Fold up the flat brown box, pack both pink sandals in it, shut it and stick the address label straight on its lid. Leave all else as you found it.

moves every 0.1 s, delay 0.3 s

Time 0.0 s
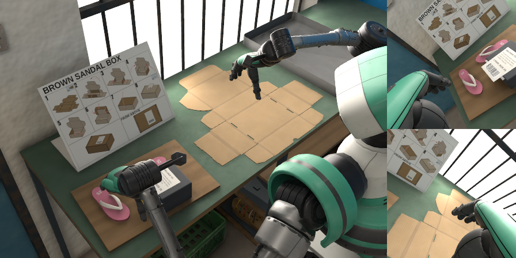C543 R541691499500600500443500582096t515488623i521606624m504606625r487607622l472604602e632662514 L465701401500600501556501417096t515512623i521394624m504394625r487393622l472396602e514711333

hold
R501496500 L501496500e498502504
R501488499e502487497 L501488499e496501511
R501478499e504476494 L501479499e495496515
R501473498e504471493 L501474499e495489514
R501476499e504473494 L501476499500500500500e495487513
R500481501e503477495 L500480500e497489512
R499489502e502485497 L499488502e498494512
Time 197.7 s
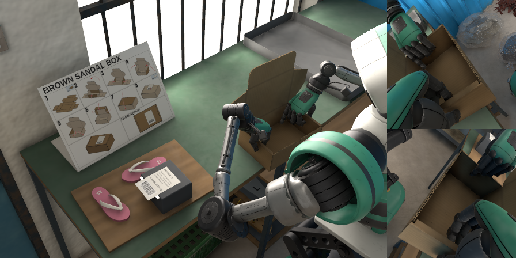C543 R599752520503600502418504443006t516515625i520535605m505537602r490536601l472597606e690714503 L557747489500600500418500443000t516459623i518441624m506454563r490457556l478459551e519719399

R499499499t501525496i500492490r502493490
Ri499492490m501496497r501493490
hold
hold
R495499502 L496500500500499501500
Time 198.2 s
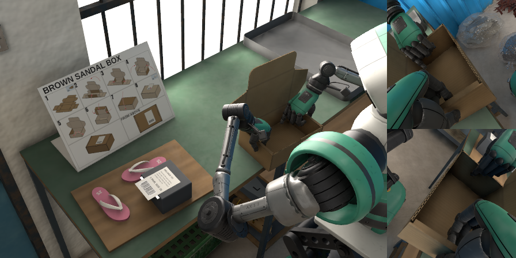C543 R598752519504600502418505443006t516514626i520534602m506535599r491534596l472597606e690714503 L557747489500600500418500443000t516459623i518441624m506454563r490457556l478459551e519719399

R488499503500499501500 L490500501
R479499506500498501500t498510498i499498497m499502502r500499502 L482500502500498500500
R471499508499498501500t498513498i499497496m499503504r500499503 L475501503500497499500
R464499510499497501500t498516497i499496495m499504504 L469500504500496500500
R462500511500496501500t499521497i499494494m500501500 L466500504500496500500
R463500511500496501500t500524497i499493493m500499498r500498499 L467500504500496500500
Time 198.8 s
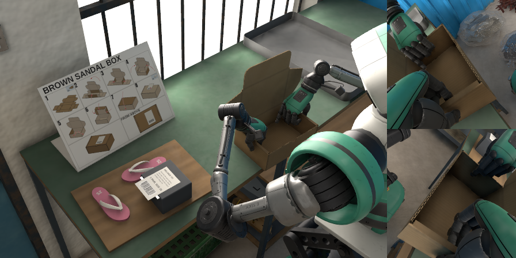C543 R593751521504600503419504441007t516513625i519534601m506535600r490534597l472597606e685715505 L553747490500600500419500441000t516459622i518441624m506454563r490457556l478459551e518719398

R467499509500497501500t500525497i500493493r500498496 L471500503500496500500
R475499507500498501500 L478500502500497501500t502473486i503526486
R484500505500498501500 L486500502500498501500
R493500502 L493500501
hold
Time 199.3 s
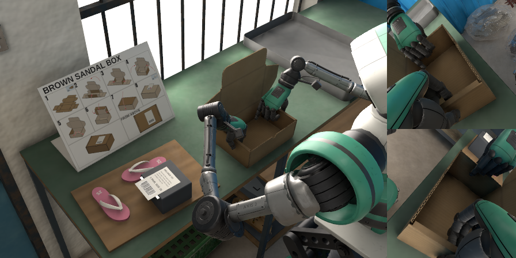C543 R574751526503600502424504436007t516514626i520534601m505537601r490534598l472597606e663718510 L536747492500600500424500435000t516459622i518441624m506454563r490457556l478459551e515716397

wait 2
Rt498509499i500498499m500499500r501499499 L500500499500500500500
Rt498508499 Lt502480491i502520491
Rt499503500i500499500m501500500r500499499 L500500500t500493498i500507498
Rt500501500i500501500m500501500r499500500 Lt500501500i501500500
R500500501t500499500i500501500m500502500r500501500l500501499 Lt500501500i501499500
Rt500499500i500502501m499503501r500502501l500502499 Lt500501500i500499500
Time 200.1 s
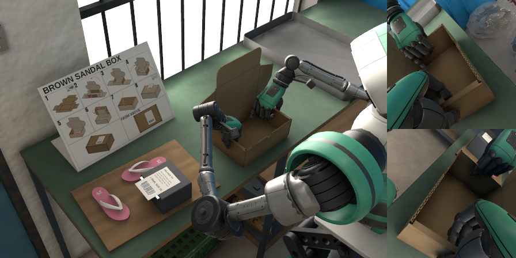C543 R572751527503600502424504435007t516513626i520534602m505536601r491535598l472597606e661718511 L535747492500600500424500435000t516459623i517440624m506454563r490457556l478459551e515715397

Rt500498499i500502501m500503501r500502501l500503499 Lt500502500i500498500
Rt500499499i501513510m500512510r498514511l500504498 Lt500508500i500494500m500501502r500501501l500501501
Rt500499499i501524518m500526518r498529518l500505497 Lt500513501i499490501m500501505r500503503l501502503
Rt500496500i501532519m499528517r498532516 Lt499511501i498493501m500500506r500502506l501502505
Ri500531511m499524511r498530511l500502499 Li498497501m500500504
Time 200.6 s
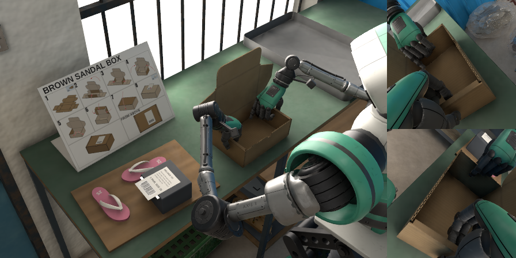C543 R572751527503600502424503435015t516511625i520539606m505542604r490540602l472600605e661718511 L534747492500600500424500435003t516464623i518436624m506455563r490458556l478459551e515715398

Rt500498500i500523505m499520506r500518505l500502499 Li499501500m500502507r500500503
Ri500513501m500515503r500512502l500503499 Lt500502500i499502500m499501508r500500502l500500502
Ri500506501m500509502r500507501 Lm499500509r500500502
Ri500503500m500504501 Lr500500502l500500502
Lm500498507r500500502l500500502
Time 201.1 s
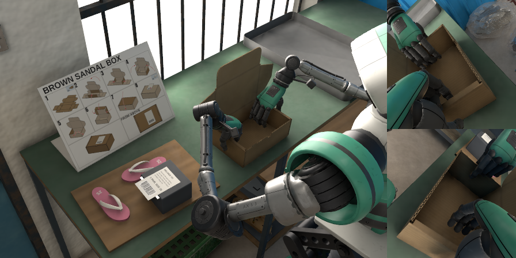C543 R572751527502600502424503435059t515507625i521582625m504581624r488581621l472603603e661718511 L535746492500600501424500435016t515475624i515430625m506458571r490460562l479461557e515715398

Rt500501500m500501500 Lr500500502
R500499500 Lm500497507
Rl499500500 L501503500
R500496501l500499501 L501500500m500497506
R500479501l500499501 L502486502
R500461500500501500500l500498501 L503469506499500502500
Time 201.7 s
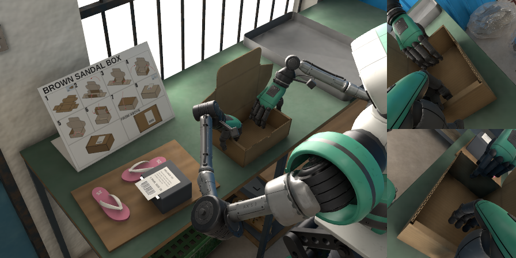C543 R572751527502600502424503435062t515508625i521585625m504585625r487585622l472603603e661718511 L534745492500600501424501435017t515476624i515430625m506458575r490460566l478461559e515715397

R505457502497506500500l500497501 L509462517498500506500m500499501
R512465505494510500500l500498501 L515469525496500509500m500501496
R518477509492514500500l500499501 L517479526496500509500m500501495
R520485510491515499500l500499500 L513487520497500508500m500502497
R520490509490516499500l500498501 L507494511m500501498
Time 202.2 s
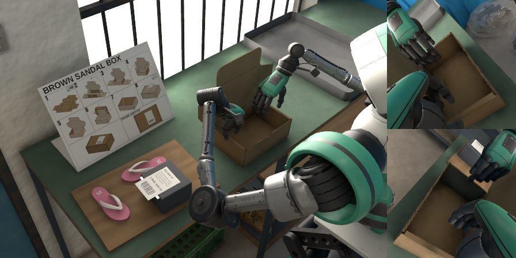C543 R574736528502600498420501440062t515508625i521585625m504585625r487585622l472597606e662715514 L538733498493600498424493435018t515476624i515431625m506455578r490460566l478461559e514710407

R520490509491516500500l500497501
R520491509491516500500l500496502
R519491508491515500500l500496502
R516493507493512499500l500496501
R512495506495509499500l500496501
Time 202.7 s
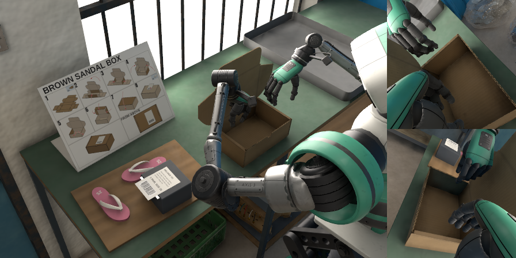C543 R583730532500599484408494463062t515508625i521585625m504585625r487585622l472594607e670714513 L541730503486599495425486435017t515476624i515431625m506457574r490460566l478461559e515707415

R506497503
hold
hold
hold
hold
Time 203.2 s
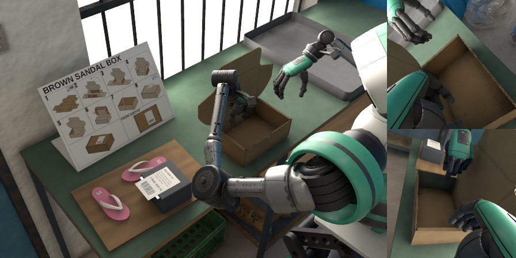C543 R589727534497597475403491479062t515508625i521585625m504585625r487585622l472588609e677714510 L541730503486599495425486435017t515476624i515431625m507457574r490460566l478461559e515707415

Lt500504501i500494501m499500504r500500501
Lt500515502i502486502m499498519r499501514l501502505
Lt500526501i501473500m498478541r498490539l501499526
Lt500529499i503475499m498445544r496456552l497476546
Lt500522497i505481497m499448527r498440539l492441537
Li504490498m500466507r500452514l493439514
L500499500t500504499m500484500r501474499l497465497
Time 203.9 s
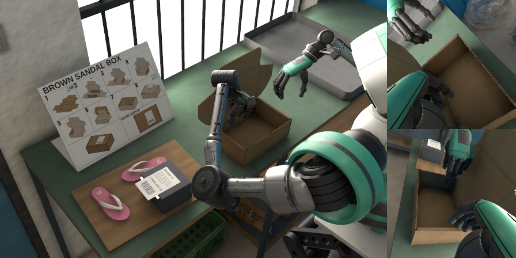C543 R589727534497597475403492478062t515508625i521585625m504585625r487585622l472588609e677714511 L541730503486599495425486435042t515491626i516414627m505453598r490461585l480464569e515707415

Lr500488498l500488495
Rt500497500i500503500m500503500r500503500l500502500 Ll500495497
Rt500491500i500509500m500508500r500509500l500506498 Ll500496498
Rt500486500i500514500m500513500r500513500l500510496
Rt500484499i500515499m500516500r500513500l501508496
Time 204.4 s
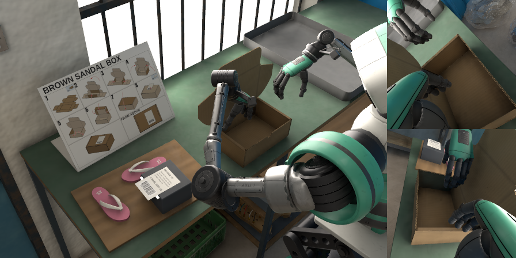C543 R589727534497597475403492478062t515508625i521585625m504585625r487585622l472588609e677714511 L541730503486599495425486435096t515512623i521396625m504395626r488395622l472399604e515707415

Rt500488498i500511499m500513500r500512500l500511494
Rl500507497
Rl499506497
Rl499504498
hold
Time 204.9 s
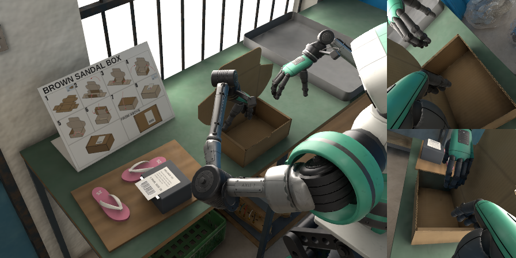C543 R589727534497597475403492478096t515489623i521605624m504605626r487605622l473599605e677714511 L541730503486599495425486435096t515512623i521396625m504394626r487393622l472396602e515707415

Ri500502499
hold
hold
hold
hold
hold
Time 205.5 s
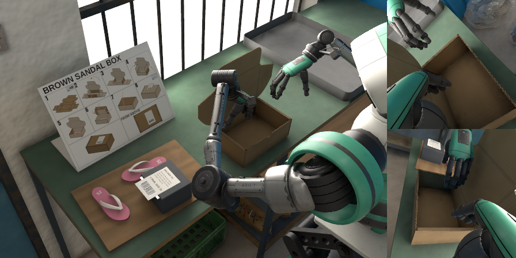C543 R589727534497597475403492478096t515488623i521602625m504606626r487606622l472604602e677714511 L541730503486599495425486435096t515512623i521396625m504394626r487393622l472396602e515707415

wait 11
Rt500510502i500498500m500495500r500496500l500497502 L502502502t500496501i500505501m500504500r500505500l500503502
Rt500515502i500493500m500490500r500491500l500493504 L504505505t500491502i500510501m500510500r500510500l500508504
Rt500515501i500492500m500489500r500489499l500491504 L505506506t500488501i500510500m500511500r500511500l500509505
R500500501499501500500t500511500i500494499m500489500r500490499l500490504 L505506506t500488500i501507499m500511500r500511500l501508504
R502501505494506500500t500510500i500492499m500489500r500489500l500492503 L505506506t500497501i501497500m500501500r500505500l501503501
R505502509489511500500t500505500i500491500m500488500r500487500l500491502 L504506506t500485500i500505500m500505499r500504500l500503501
R506502512487513499500t500505500i500490500m500489500r500489500l501492501 L504506506t500499500i500501500m500499500
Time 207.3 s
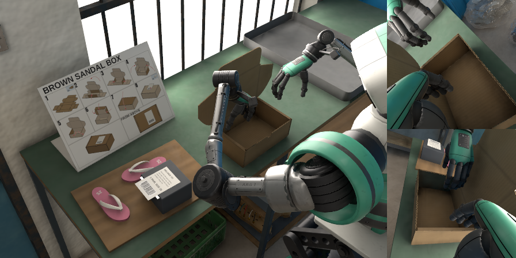C543 R589727534497597475403492479076t515503625i521593626m504595626r487595622l472595607e677714511 L542732505486599495425486435079t515501625i520408626m504405626r488404622l472404607e516708416

R506502513487514499500i500496500m500495500r500495500l500494500 L505507506t500490500i500505500m500503500
R504501513487515501500i500496500m500497500r500498500l500497500 L503516503t500505499i500499499
R503501513488515503500t500498500i500500499 L500525500t500498500i500501500
R502500512489516503500t500504499i500497499m500497499 L498531498t501487499i500507500m500505500
R501499513490516504500t500501500i500499500m500499500 L498531498t500503499i500501500m500501500
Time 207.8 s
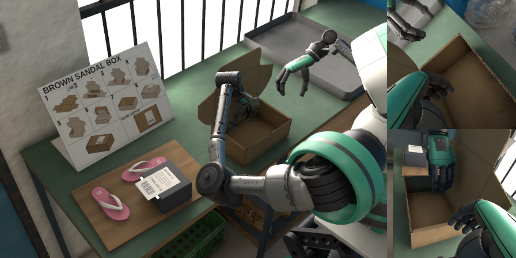C543 R591728539491590458401490500054t515512625i521581626m504581626r487581621l472583609e678714509 L545735508486599495425487435065t515490625i521411626m504409625r488410622l472408608e518708418

R501498513491516505500t500504500i500497501m500499500 L498532498t500508499
R500499513491517505500t499500500i500501500m500501500 L498530498500500501500i500496500m500498500
R500498512492517505500i500501500 L499523498i500498500
R499498512492517506500 L500514499
R499498511493517506500 L501510499
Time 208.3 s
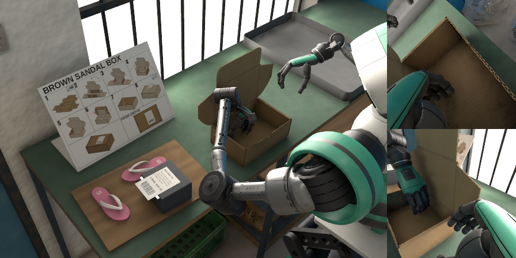C543 R591727545471580447406485530049t515515625i521578626m504578625r487580621l472582609e681717505 L544751507486599495425486435066t515493624i521412626m504411625r488410622l472408608e520713415

R499498512492517506500 L500510499
R498498512492517506500 L499511499
R498499513492517506500
R498499513492517506500 Li501496500
R498499513492517506500
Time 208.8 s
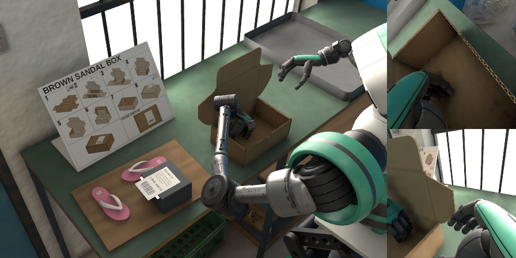C543 R590726551447568449421483559051t515514624i521580626m504579625r487580621l472582609e683722499 L544756507487599497425488435068t515496624i521413625m504411625r488410622l472408608e521715414

R497499512492517506500 Li500495500
R497499512492517506500 Li500495500
R497498512492517506500e496510485 Li500494500
R497498512493517506500e495510485
R497499512492517506500 Li500493500
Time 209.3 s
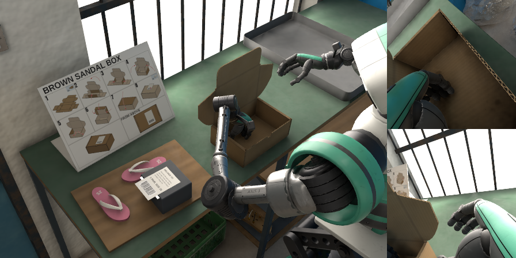C543 R589724558425553461447486583051t515514624i521580626m504579625r487580621l472582609e683727490 L544756508488599497425489435068t515496624i521413625m504411625r488410622l472408608e521715414

R496499512492517505500
R495500513492517505500
R491499515493517506500 Li501492500
R481499520494514505500
R473499522495510504500
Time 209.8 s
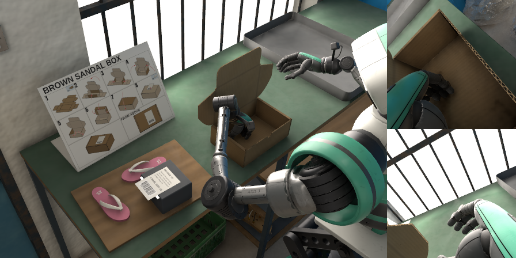C543 R587723564411541480475494597051t515514624i521580626m504579625r487580621l472582609e681732484 L544756507488599497425489435069t515496624i521413625m504411625r488410622l472408608e521715413

R478500516497506502500 Li501492500
Li501491500
hold
Li500491499
Li500491499
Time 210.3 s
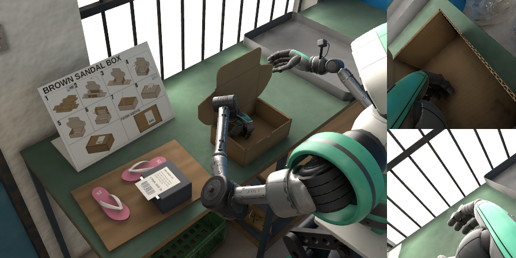C543 R578722572406534491491500600051t515514624i521580626m504579625r487580621l472582609e670734485 L544756508488599497425489435069t515496624i522412626m504411625r488410622l472408608e521715413

R499501502 Li500490499
R499502503
R499502504
R499502503 Li500490499
hold
Li500489499
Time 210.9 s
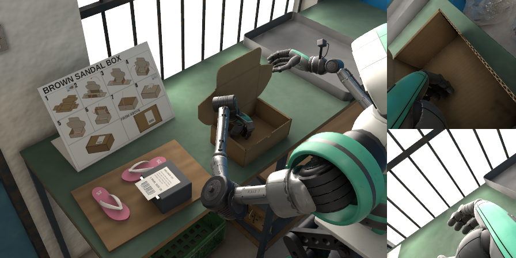C543 R578722572406534491491500600051t515514624i521580626m504579625r487580621l472582609e670734485 L544756507488599497425489435069t515496624i521412625m504411625r488410622l472408608e521715413

hold
R497501500
R490501493
R484501487
R487501486 Li500488499
R494501488
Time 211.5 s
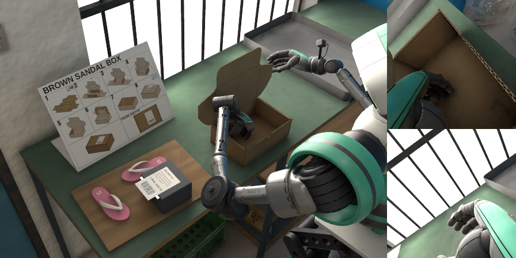C543 R577722571406534491491500600051t515514624i521580626m504579625r487580621l472582609e669735485 L544756507488599497425489435069t515496624i521412625m504411625r488410622l472408608e521715413

R499501489t501500500
R501501488
R501501487t502497500
R501502487t502495500 Li501487498
R501501487t503494501 Li501486498
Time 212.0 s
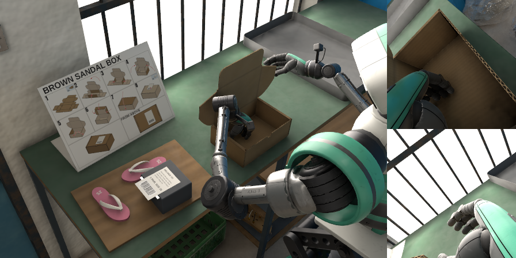C543 R574722565406534492491500600047t513518624i521580626m504579625r487580621l472582609e669736480 L544756507488599497425489435069t515496624i521412626m504411625r488410622l472408608e521715413

R500502486499499500500t503494501
R498501484499494500500t503494501
R495501482500489500500
R490501483500486500500t502497500
R487501484500485500500 Li500487499
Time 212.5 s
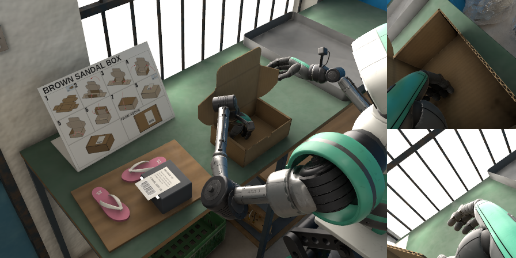C543 R576722557407534488487500599051t515514625i521580626m504579625r487580621l472582609e672737476 L543756507488599497425489435070t515496624i521411625m504411625r488410622l472408608e521715413

R485499484500485499500
R485499485500485499500
R484499486499485500500
R482499488499485500500t501497500
R480499489500485500500 Li500487498
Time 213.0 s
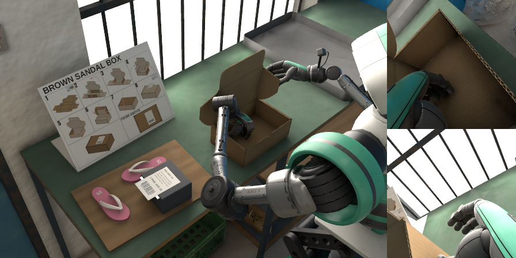C543 R570722549412535467465500594050t515514625i521580626m504579625r487580621l472582609e676734482 L543756507488599497425489435069t515496624i521411626m504411625r488410622l472408608e521715413

R481500492500487500500
R488500497500492500500 L501510500
hold
R499501501t501500500
Rt501501500
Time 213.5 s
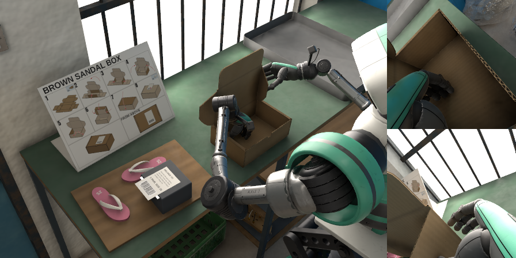C543 R562721542423534446442500582053t515512625i521580626m504579625r487580621l472582609e670731491 L543756507488599497425489435070t515496624i521411626m504411625r488410622l472408608e521715413

Rt500504500i500496500m500496500r500496500l500496500
R497501501t500505500i500495500m500495500r500495500l500495500 Li501486497
R494502500t500505500i500495500m500495500r500495500l500495500
R493502500t500505500i500494500m500495500r500495500l500495500
R493502500t499505500i500494500m500495500r500495500l500495500
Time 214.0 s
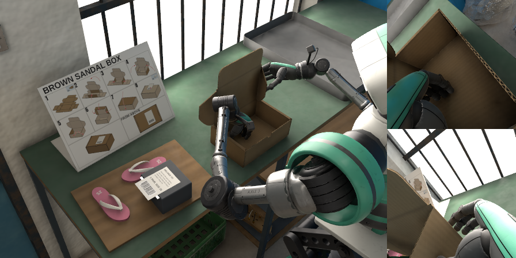C543 R562721542424534446442500581049t515513624i521577626m504577625r487578621l472579609e670731491 L543756507488599497425489435070t515496624i521411626m504411625r488410622l472408608e521715413

R494501500t499499500i500494500m500495500r500495500l500495500 Li500487499
R493502499i500494500m500495500r500495500l500495500
R493502499t500498500i500494500m500495500r500495500l500495500
R493501500i500494500m500495500r500495500l500495500
R494501500i500499500m500495500r500495500l500495500
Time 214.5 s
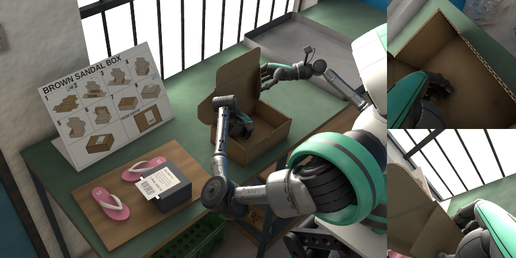C543 R559721541423534446442500581037t515516624i521567626m504568625r487569621l472571609e668732492 L543756507488599497425489435070t515496624i521411625m504411625r488410622l472408608e521715413

R494501500m500495500r500495500l500495500 Li501487499
R494501499m500495500r500495500l500495500
R493501499t501513498i500493498m500499499r500494500l501495500
R493502499t502527495i500486496m500497498r500496500
R494502500t504536489i499481493m500494496r501495498
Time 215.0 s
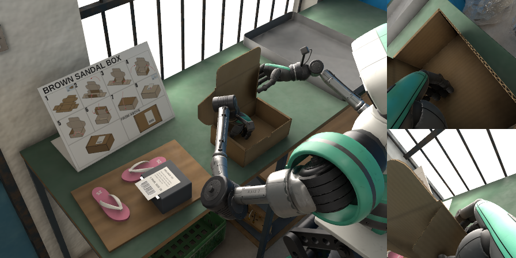C543 R556722540423534446442500581033t514515625i521564626m504561626r487561622l472562609e666732492 L543756507488599497425489435070t515496624i521411626m504411625r488410622l472408608e521715413

R496501501m500494497r501493497l500497499
Rt502519493i499483493m500492498r501496498
Rt501511497i500485495m500495500r500498499l500499500
Rt502514495i500484494m500494499r500498499 Li500487498
Rt503519492i500484493
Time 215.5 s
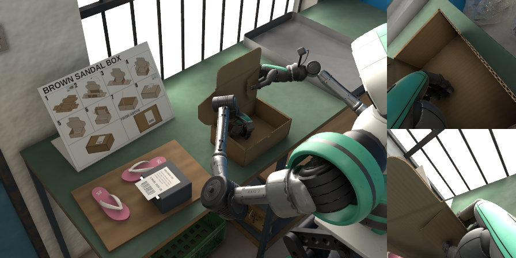C543 R554722540423534446442500582004t515536621i519554623m504556623r488556621l472558609e665732492 L543756507488599497425489435070t515496624i521411626m504411625r488410622l472408608e521715413

Rt503522490i501483492l500499500
R499502500m501495497
Rt504525490i502479491m501491497l500499500
Rl500499500
hold
Rt503527489i498481491r500499500l500499500 Li501486498
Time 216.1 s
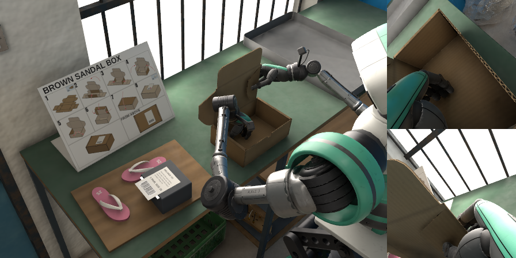C543 R554721540423534446442499582004t514535622i518553624m504554624r488556620l472557609e665732492 L543756507488599497425489435070t515496624i521411626m504411625r488410622l472408608e521715413

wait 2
R499501501
Rm501491496l501498499
Li500486498
hold
R499501501m500491495l500499500
hold
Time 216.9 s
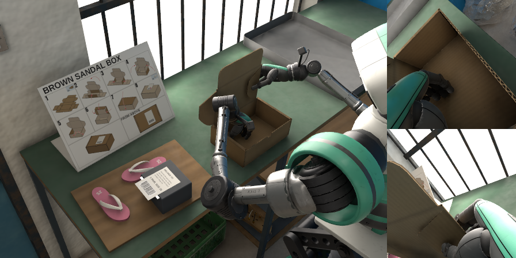C543 R554722540423534446442500582003t515533623i521551625m504552625r488555620l473555609e665732492 L543756507488599497425489435070t515496624i521411625m504411625r488410622l472408608e521715413

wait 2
R499501502
hold
Rm502491494r500498500
R500501501
Rt502526489i498483491 Lt500498500i501488498l500502501
Rt501513496i499491496m499495497r500499500 Lt500493500i500503500m500506500r500505500l500509501
